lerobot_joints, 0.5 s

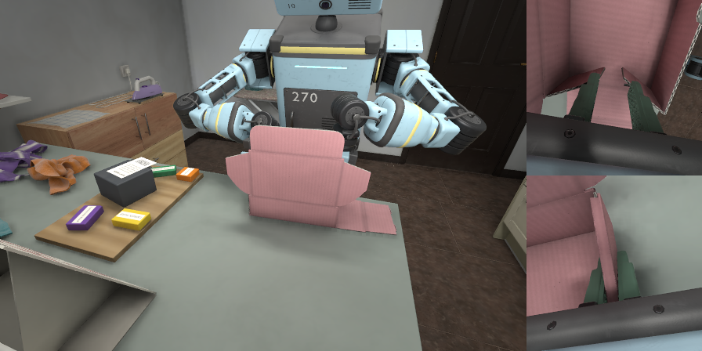R joints 84 34 -82 116 29 -83 77, 519 -106 880, 61 5 -79, 8 -100 0, 9. L joints 89 27 -67 101 72 -99 -22, 487 92 924, 3 -10 -99, -100 -1 -3, 35. Torso joints 443. Base. Camera 1114 112 1305, -83 -27 -49, -31 95 -1
{"right_j1.pos": 84.3, "right_j2.pos": 33.9, "right_j3.pos": -82.2, "right_j4.pos": 116.0, "right_j5.pos": 29.1, "right_j6.pos": -83.4, "right_j7.pos": 76.8, "right_grip.pos": 8, "left_j1.pos": 88.8, "left_j2.pos": 27.2, "left_j3.pos": -67.5, "left_j4.pos": 101.2, "left_j5.pos": 71.6, "left_j6.pos": -98.5, "left_j7.pos": -21.8, "left_grip.pos": 32, "t1.pos": 442.5, "forward.pos": 0.0, "left.pos": 0.0, "turn_left.pos": 0.0}

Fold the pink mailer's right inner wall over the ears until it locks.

{"right_j1.pos": 83.9, "right_j2.pos": 34.1, "right_j3.pos": -82.5, "right_j4.pos": 116.4, "right_j5.pos": 27.4, "right_j6.pos": -83.1, "right_j7.pos": 77.4, "right_grip.pos": 8, "left_j1.pos": 88.3, "left_j2.pos": 27.3, "left_j3.pos": -67.9, "left_j4.pos": 101.5, "left_j5.pos": 71.2, "left_j6.pos": -98.4, "left_j7.pos": -21.6, "left_grip.pos": 32, "t1.pos": 443.5, "forward.pos": 0.1, "left.pos": 0.0, "turn_left.pos": 0.0}
